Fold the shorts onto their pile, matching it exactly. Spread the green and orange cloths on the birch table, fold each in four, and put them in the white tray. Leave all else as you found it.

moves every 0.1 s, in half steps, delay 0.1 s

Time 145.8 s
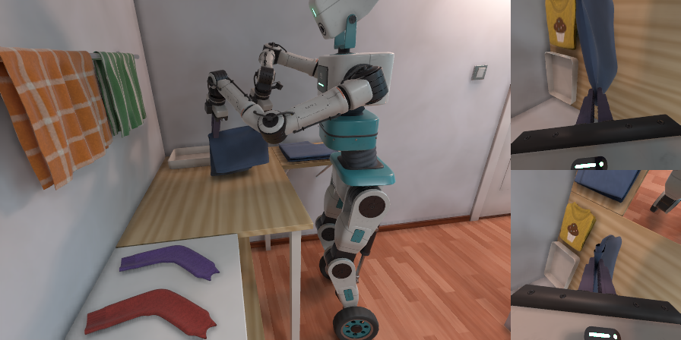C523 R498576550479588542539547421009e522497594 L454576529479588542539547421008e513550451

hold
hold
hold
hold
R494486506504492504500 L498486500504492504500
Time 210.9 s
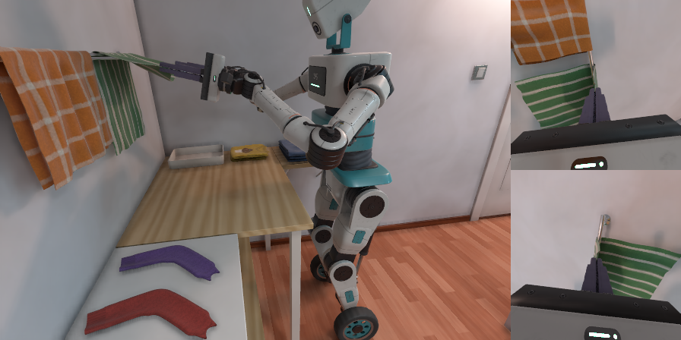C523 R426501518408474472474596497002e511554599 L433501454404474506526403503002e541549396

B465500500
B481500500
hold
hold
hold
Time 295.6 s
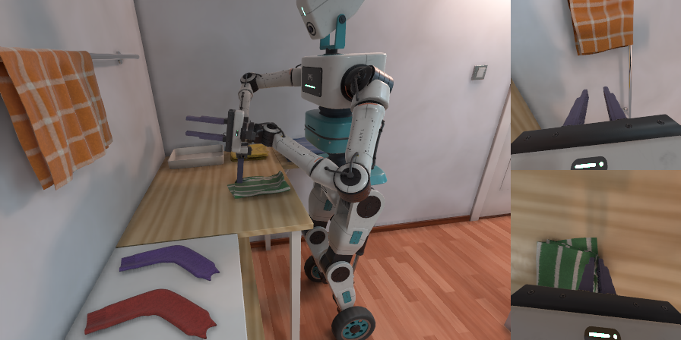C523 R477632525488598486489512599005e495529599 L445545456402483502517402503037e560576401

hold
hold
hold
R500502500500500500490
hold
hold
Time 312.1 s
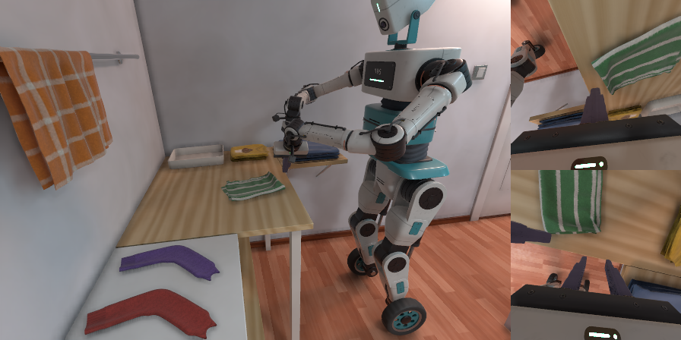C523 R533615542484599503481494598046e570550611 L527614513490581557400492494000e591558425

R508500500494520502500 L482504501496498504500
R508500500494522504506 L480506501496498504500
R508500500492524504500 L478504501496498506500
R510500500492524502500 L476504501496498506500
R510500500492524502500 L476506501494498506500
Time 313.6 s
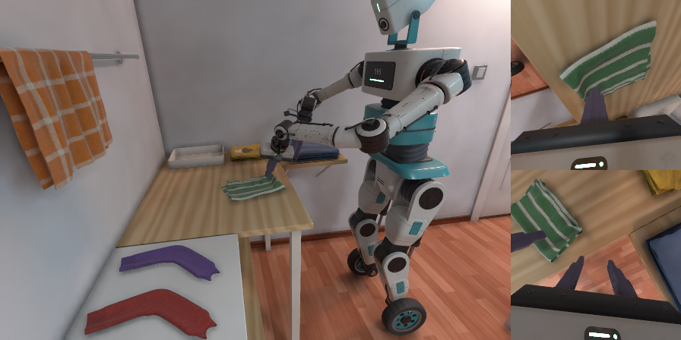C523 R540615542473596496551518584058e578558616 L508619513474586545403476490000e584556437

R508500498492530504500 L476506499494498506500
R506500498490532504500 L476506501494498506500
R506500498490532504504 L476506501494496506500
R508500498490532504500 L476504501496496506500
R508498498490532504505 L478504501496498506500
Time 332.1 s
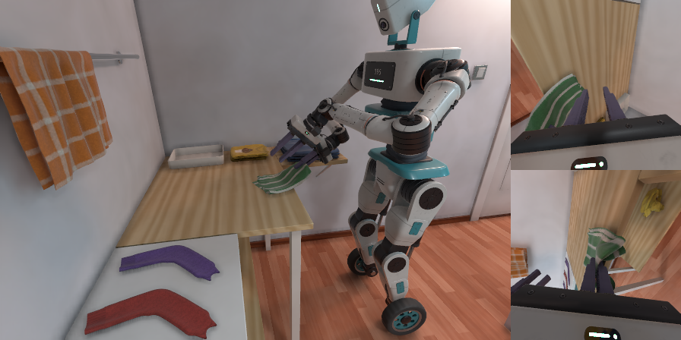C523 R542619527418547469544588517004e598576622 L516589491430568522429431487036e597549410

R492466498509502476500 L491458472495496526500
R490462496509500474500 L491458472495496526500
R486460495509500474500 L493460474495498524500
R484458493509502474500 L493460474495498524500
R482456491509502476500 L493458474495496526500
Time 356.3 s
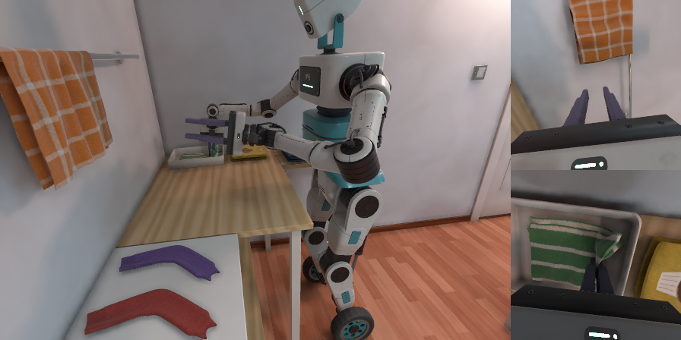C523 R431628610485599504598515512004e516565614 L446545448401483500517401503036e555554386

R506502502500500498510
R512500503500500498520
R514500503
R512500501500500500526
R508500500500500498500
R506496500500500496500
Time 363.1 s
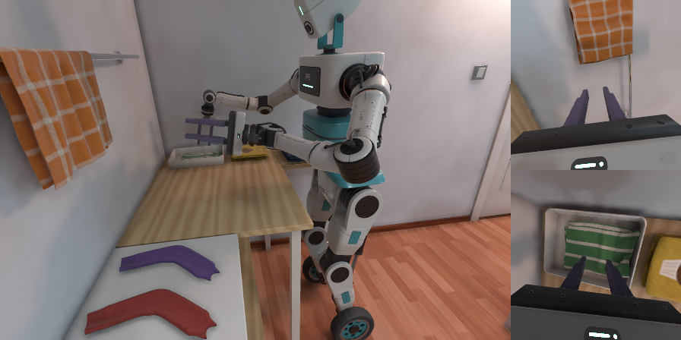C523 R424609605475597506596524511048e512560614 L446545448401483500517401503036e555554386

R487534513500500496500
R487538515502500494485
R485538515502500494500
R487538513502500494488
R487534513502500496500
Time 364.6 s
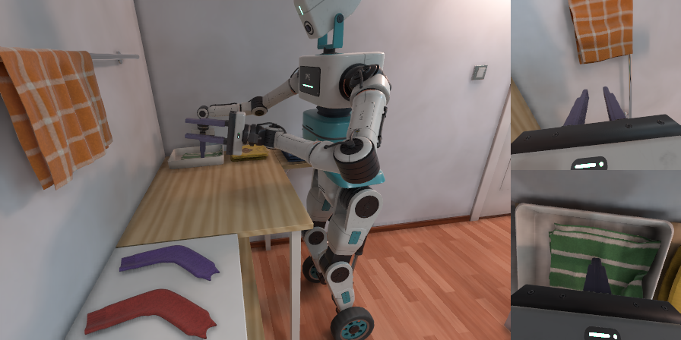C523 R418630611484598506598516512000e504559603 L446545448401483500517401503036e555554386

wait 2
R500502500
R500504500
R496504500
R492504500500500502500
R486504499500500504500
R482502497500500504500
R478504497500500504500
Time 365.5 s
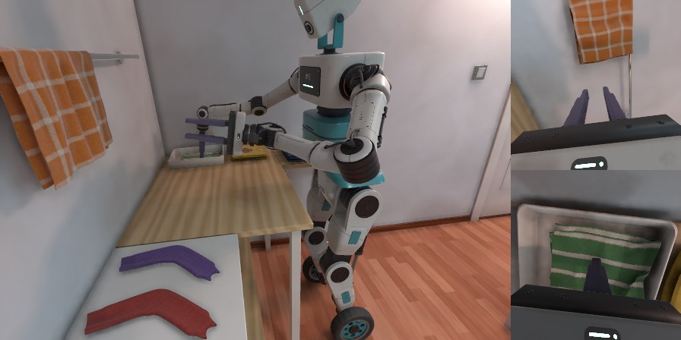C523 R416630611482598506598517511000e503559602 L446545448401483500517401503036e555554386

R478502497500498506500
R484502499
R486504499500500504500
hold
hold
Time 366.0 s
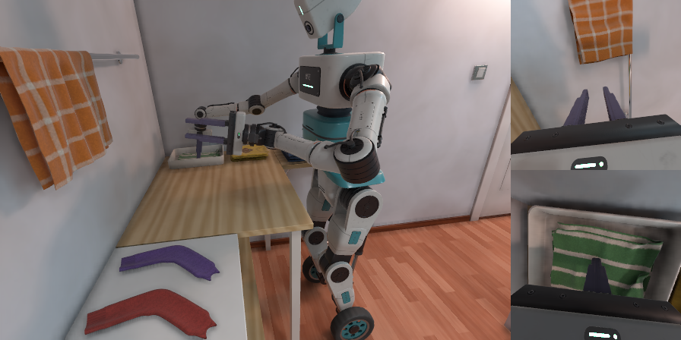C523 R412630610479597506597521512000e501557599 L446545448401483500517401503036e555554386

hold
R502482500
R504458498
R504444494498500506500
R504440490495500514536
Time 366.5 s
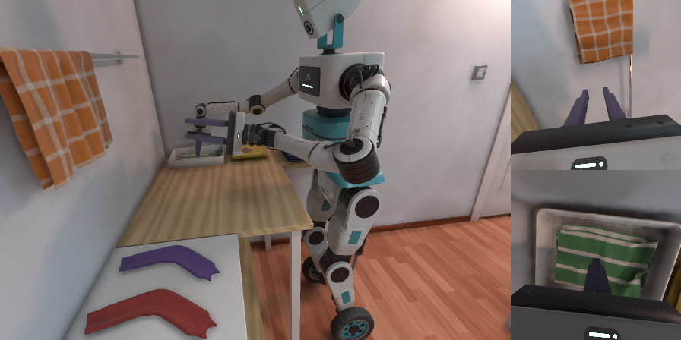C523 R412624609477597506597522512000e502557601 L446545448401483500517401503036e555554386

R505440484493498518500
R507436476493498522500
R508432466493498524500
R510428457491498524500
R510428449491496526500
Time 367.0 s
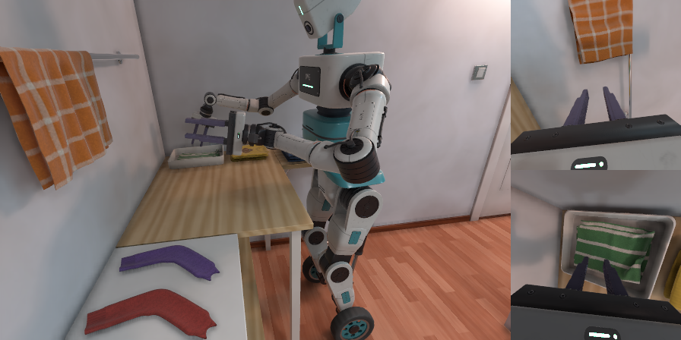C523 R414606603458591500590542511036e513562614 L446545448401483500517402503036e555554386

R511430443491496528500
R511432441491498528500
R511436441491498528500e532520509
R511440439491494530500
R511442439491492532500
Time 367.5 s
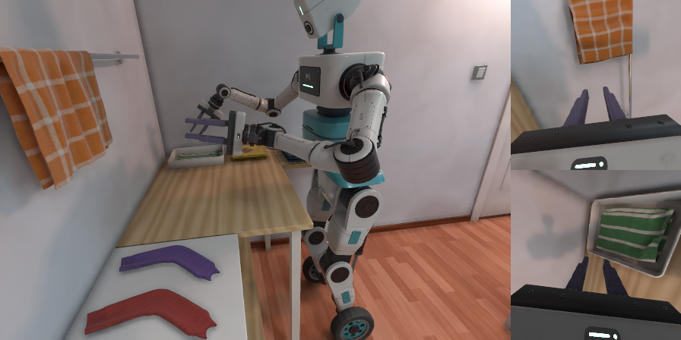C523 R418587587434575492575566509036e524566620 L446545448401483500517401503036e555554386

R511440437492492534500
R511442433492492534500
R511444431493492532500
R513444431493492532500e519534479
R515448429493492532500e521540471
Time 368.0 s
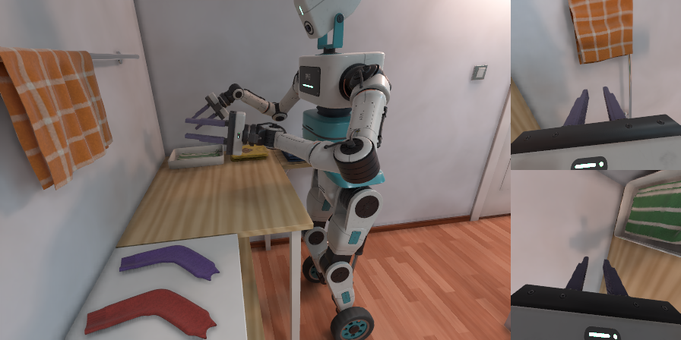C523 R421570569415550482549587508036e532572619 L446545448401483500517401503036e555554386

R513450427493492532500
R515452425493492532500
R517454427493492532500
R515458427493492530500
R515462427493494530500
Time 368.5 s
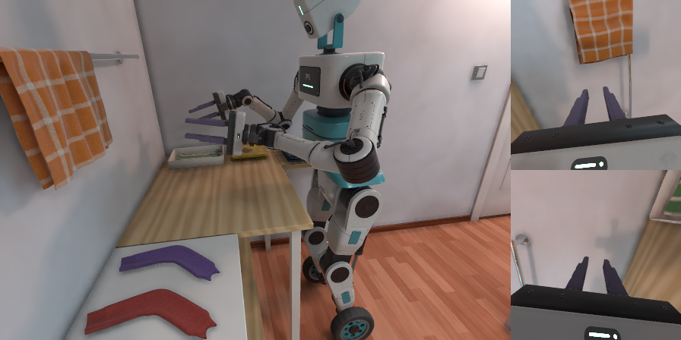C523 R426557549406520473520598505036e536582610 L446545448401483500517401503036e555554386

R515466429493494528500e521542437
R515470431493492526500
R515476435495494524500
R513478439495496524500
R511480441495494522500
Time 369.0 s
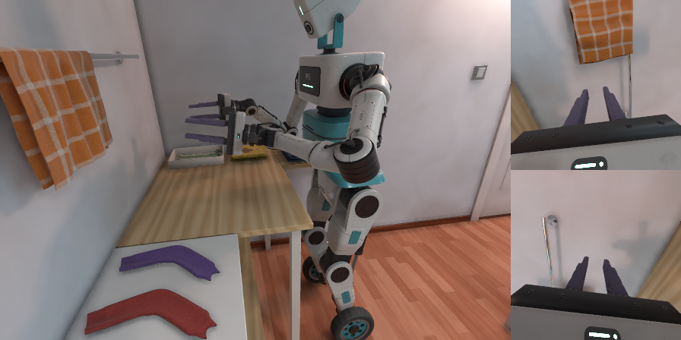C523 R430548529406494467494600500036e541592594 L446545448401483500517401503036e555554386

R512484449497494518500
R507492472499498512500
R504498490
hold
hold
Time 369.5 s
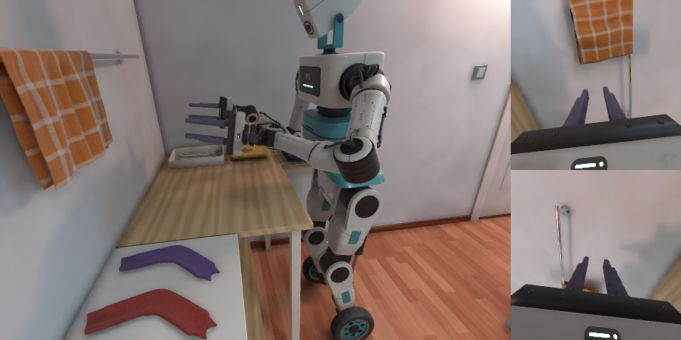C523 R432545521408483465482598497036e545596583 L446545448401483500517401503036e555554386

hold
Re485492527
Re470480551
Re463472562
Re461466562
Re459460560
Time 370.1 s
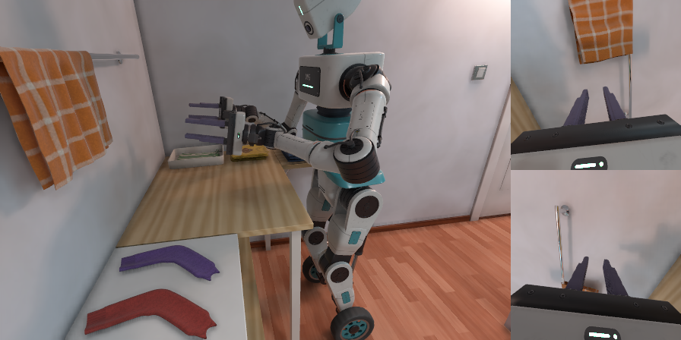C523 R432545521408483465482598497036e540593592 L446545448401483500517401503036e555554386

Re457454558
Re455448556
Re454444552
Re454440546
R500500498e454436540
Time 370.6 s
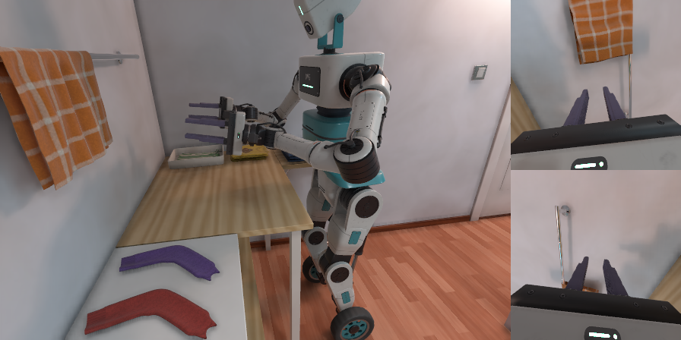C523 R432545521408482465482598497036e528580607 L446545448401483500517401503036e555554386

Re456436534
Re459436528
Re461436524
Re463436518
Re467438514
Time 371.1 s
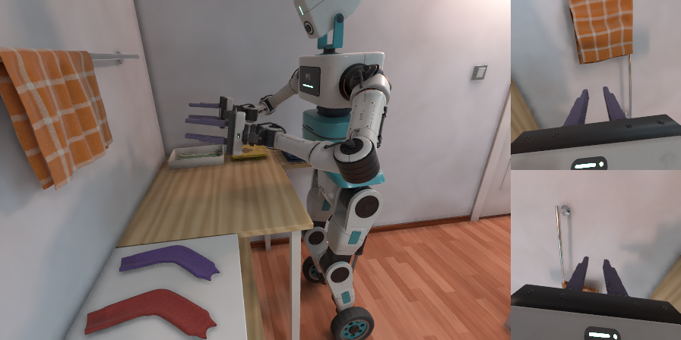C523 R432545521408482465482598497036e516562616 L446546448401483500517401503036e555554386

R498500500e476456507
Re490482504
R500500500
hold
hold
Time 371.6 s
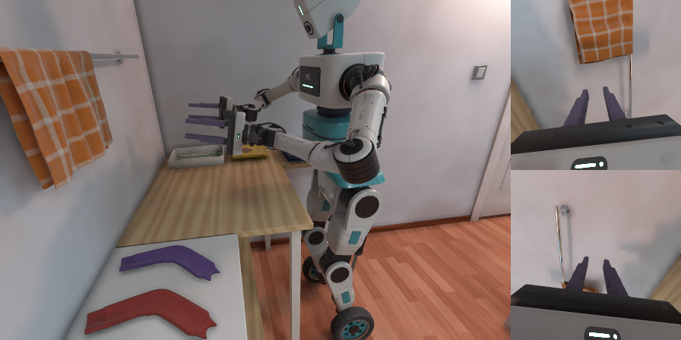C523 R432545521408483465483598497036e511553617 L446545448401483500517401503036e555554386

B499500500
B492500500
B481500500
B468500500
B456500500
B447500500
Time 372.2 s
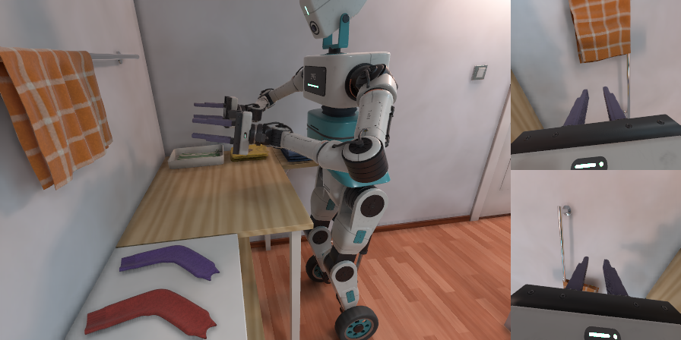C523 R439546522408483465483598497036e519553619 L453546449401483500517401503036e563554387

B442500500
B440500500
B441500500
B445500500
B452500500
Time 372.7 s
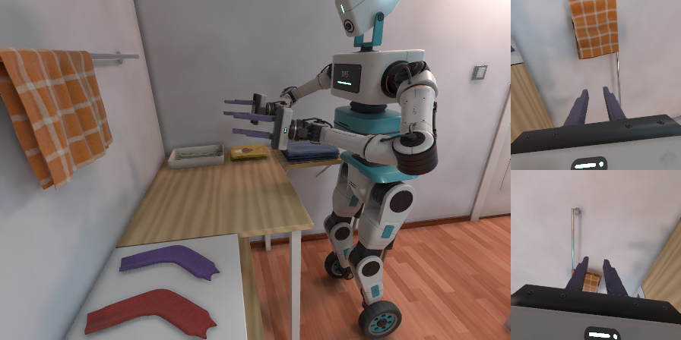C523 R471545528408483465482598497036e550553625 L485545455401483500517402503036e594554393

B462500500
B474500500
B487500500
B498500503
B503500509
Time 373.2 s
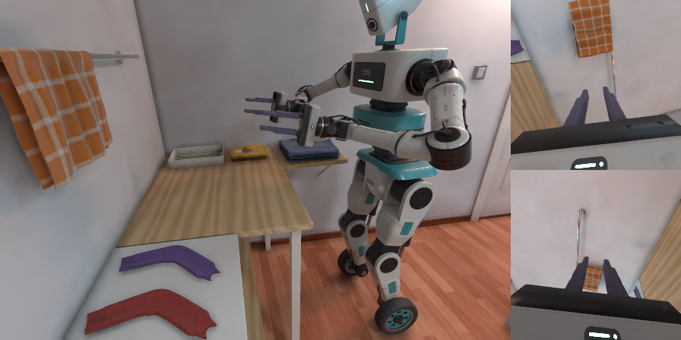C523 R490545531408483465482598497036e568553628 L504545458401483500517402503036e613554397

B503500517
B503500525
B504500533
R500502498 L500502498 B505500540
B506500548
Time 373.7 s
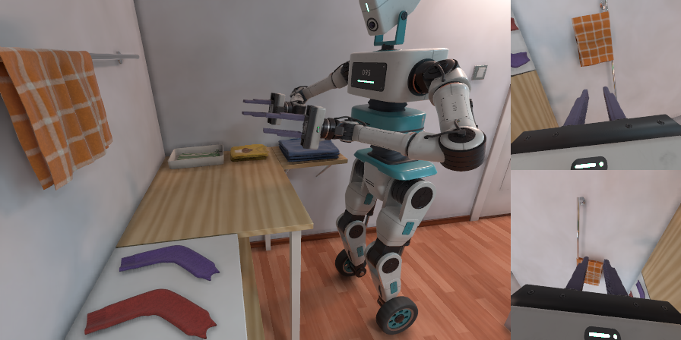C523 R487545519411483458483598496036e558553621 L507545447402483492517401504036e621554394

R500500498 L502500498 B506501554
B507501560
R500498498500498500500 B508501565
R500500498 L500500500 B509500570
B510500574
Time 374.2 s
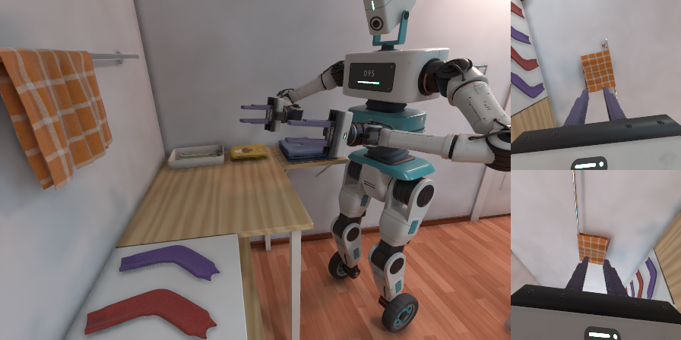C523 R488545484422483439484598492036e535553599 L523546418406483471515401508036e646554391

B510501577
L500500498 B511501579
B511501580
B510501580
B510501579
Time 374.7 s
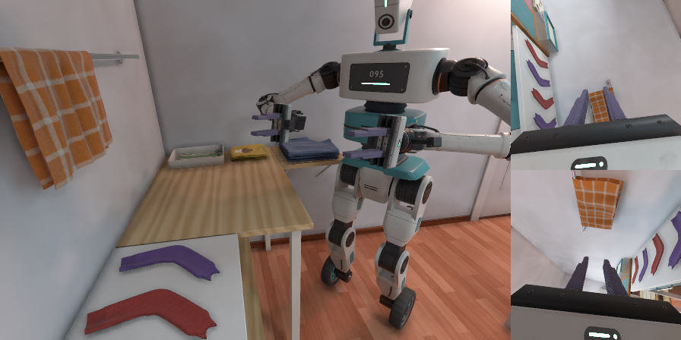C523 R501545437444483419487598488036e512553562 L554546385419483444512401512036e679554396

B510500578
B510500576
B510501573
B509501568
B508501564
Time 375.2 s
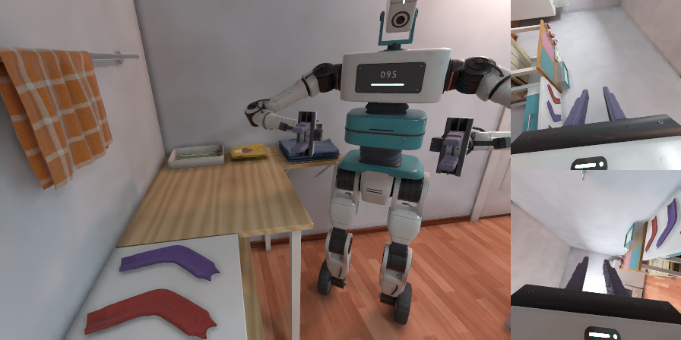C523 R527545397470483406492598484036e501553519 L593545363439483423508401515036e710554410

B507500559
B507500552
R498500502 L498500502 B506500545
L498500500 B505500539
B504500531
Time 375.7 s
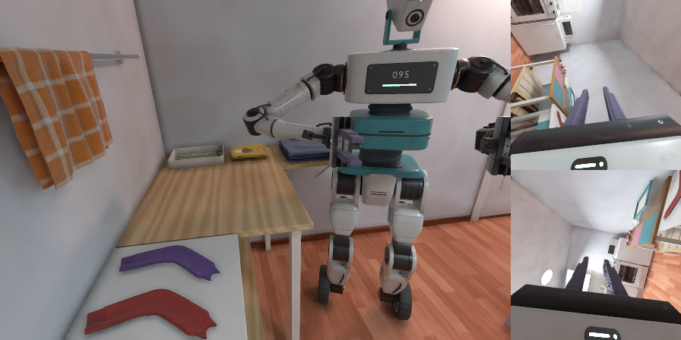C523 R553545374492483402495598483036e501553488 L625546355457483411505401516036e729554426

B503500523
L498500500 B502500515
R498500502 L496500500 B501500507
hold
hold
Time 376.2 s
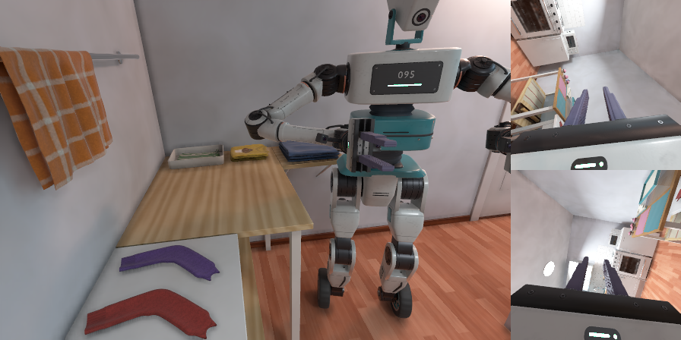C523 R564545367499483402496598483036e502553476 L637546353464483408503401517036e734554433

hold
hold
B501500500
B507500500
B517500500
B527500500
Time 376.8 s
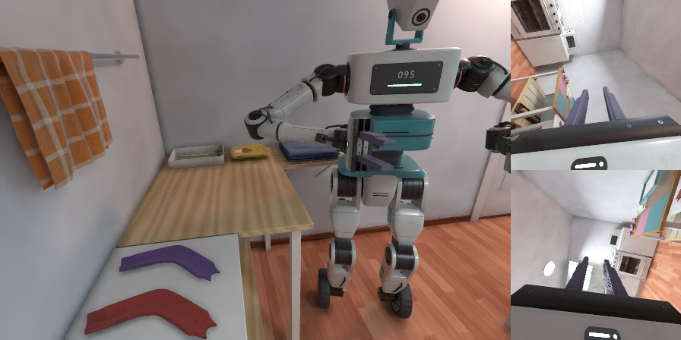C523 R563545367499482402496598483036e502553475 L636545353464483408503402517036e734555432

B535500500
B543500500
B550500500
B557500500
B561500500
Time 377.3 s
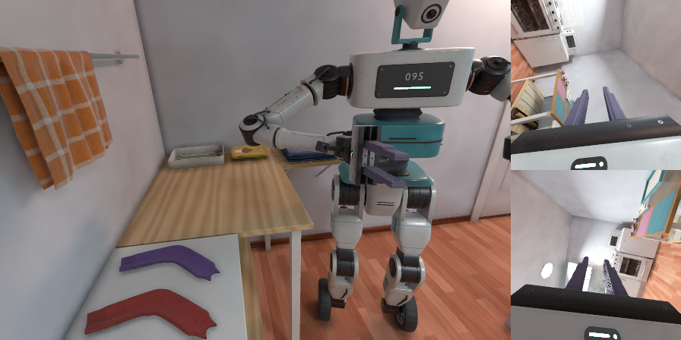C523 R559545346499483402496598483036e498553455 L632545332464483408503401517036e730554411

B564500500
B566500500
B567500500
B566500500
B563500500
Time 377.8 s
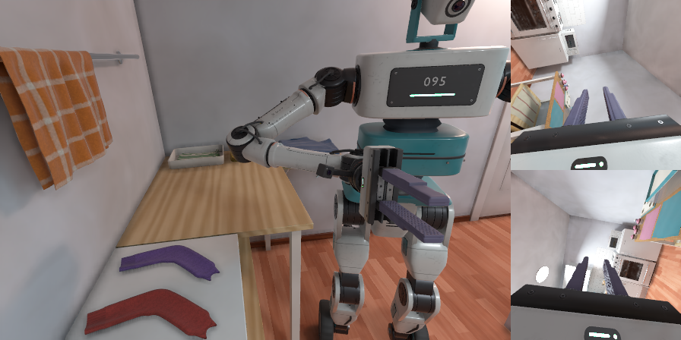C523 R552545310499483401496598483036e491553419 L625546296464483408503401517036e723554376

B559500499
B555500499
B549500500
B541500500
B533500500
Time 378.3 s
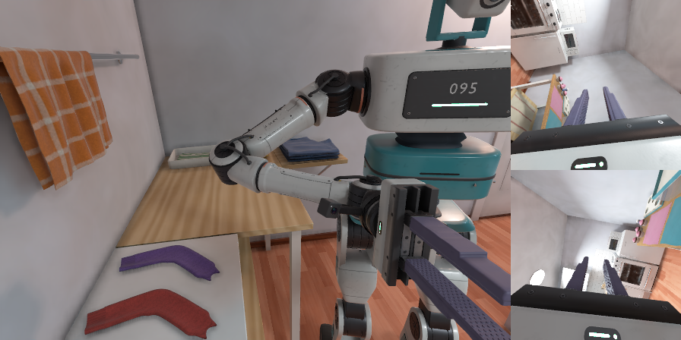C523 R546546278499483401496598483036e485553388 L619546264464483408503401517036e716554344

B524500500
B515500500
hold
B501500496
B502500489
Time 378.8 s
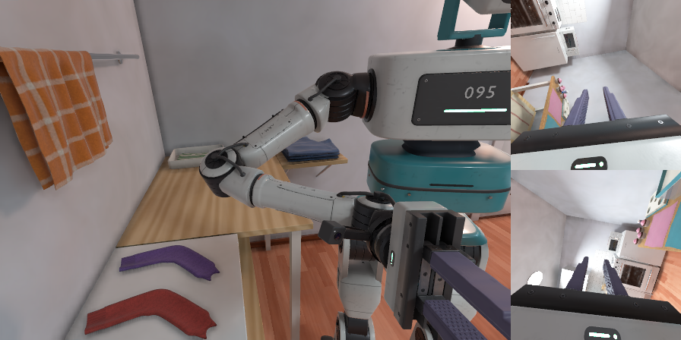C523 R543546267499483401496598483036e482553376 L616546253464483408503401517036e714554332

B504500481
B506500473
R498500500 L498500500 B508500466
B509500459
R498500500 B510499452
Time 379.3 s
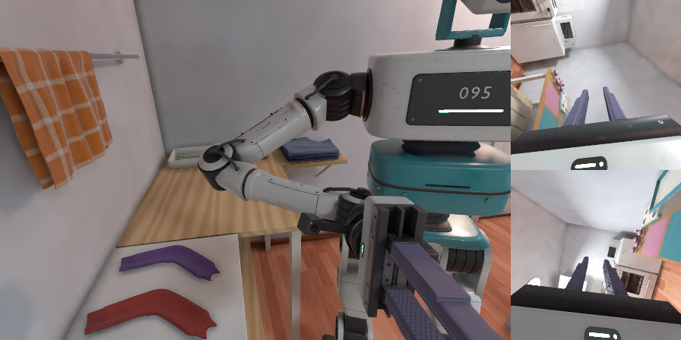C523 R531545271491483402495598483036e480553385 L603545251456483412505401517036e707555321

L498500500 B511499446
R498500502 B512499441
B513499436
B514499431
L498500500 B515499427
